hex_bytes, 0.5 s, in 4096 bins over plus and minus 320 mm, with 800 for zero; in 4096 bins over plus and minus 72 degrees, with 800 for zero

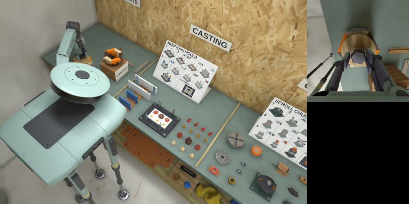R -475 1175 1270, 0 100 0, 67 0 75, 43. Base. Camera 1318, 4 81 59, 100 -5 0

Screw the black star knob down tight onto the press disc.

7FD8017FF7FD7FF87ABEF800800800
